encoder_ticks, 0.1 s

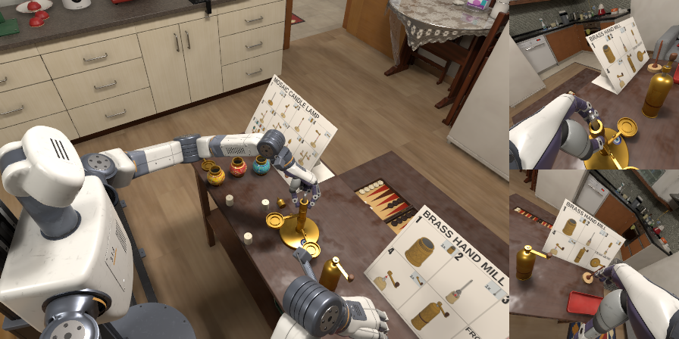R joints 78 48 -43 98 61 -99 34, 599 -291 311, 0 0 -100, 100 0 0, 96, tips 15 -12 123, 21 106 124, 4 106 125, -13 107 122, -28 104 102. L joints 62 36 -47 87 68 -69 33, 660 134 171, -8 -42 -91, -98 21 -1, 22, tips 15 -28 124, 24 -64 125, 7 -65 125, -10 -42 56, -22 -42 51. Torso joints 584. Base. Camera 360 -503 1044, 15 68 -72, 98 -21 0
2932,2599,1559,3167,2737,918,2438,96,15,-12,123,21,106,124,4,106,125,-13,107,122,-28,104,102,2755,2460,1518,3035,2820,1267,2421,22,15,-28,124,24,-64,125,7,-65,125,-10,-42,56,-22,-42,51,584,0,0,2048

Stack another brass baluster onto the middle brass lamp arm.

2933,2599,1558,3166,2737,918,2438,96,15,-12,123,21,106,124,4,106,125,-13,107,122,-28,104,102,2754,2460,1518,3035,2820,1267,2421,8,15,-27,124,24,-63,125,7,-64,125,-11,-42,56,-21,-42,51,584,0,0,2048
